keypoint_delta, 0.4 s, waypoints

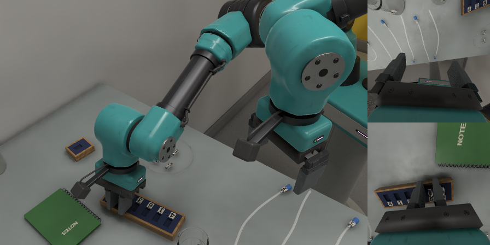R -147 627 444, -12 97 -23, -88 0 47, 20. L 148 404 364, 0 100 0, -52 0 85, 94. Camera 664, -1 66 75, 100 1 0

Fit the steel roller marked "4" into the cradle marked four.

R500494501494500501504500497 L500500500
